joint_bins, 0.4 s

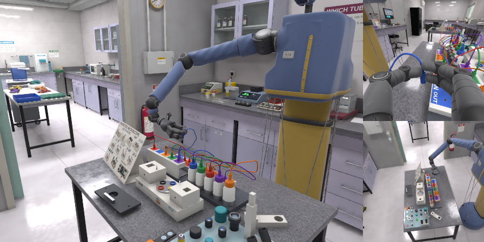R joints 56 71 -93 77 -54 70 91, 568 -497 187, -9 95 -28, 100 9 -3, 1, tips 0 -14 158, 15 5 159, -15 14 161. Torso joints 918. Base. Camera 1669 499 690, -71 -65 -27, -68 74 -1

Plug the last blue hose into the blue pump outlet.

78 134 179 130 165 131 166 0 128 128 128 128 128 128 128 128 128 128 128 128 128
